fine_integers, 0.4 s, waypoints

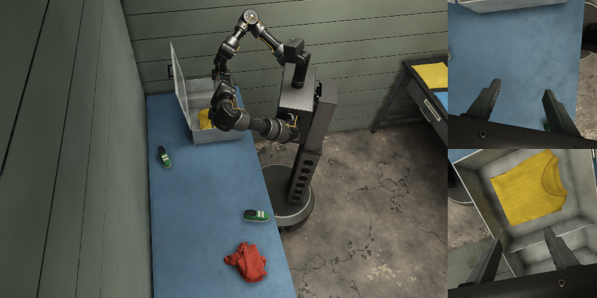R 496 -155 321, 0 1 -100, 98 22 1, 61. L 431 187 343, 0 0 -100, -100 -4 0, 61. Base. Camera 153 1393 1772, 12 -59 -80, -98 -21 0
49641,-15462,32149,-19655,-24493,-148,6067,43132,18664,34311,-22606,21810,51,6077,0,0,0

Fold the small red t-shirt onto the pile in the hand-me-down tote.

49677,-15125,32214,-19659,-24508,-115,6067,43109,18896,34293,-22621,21820,22,6077,4,0,1618
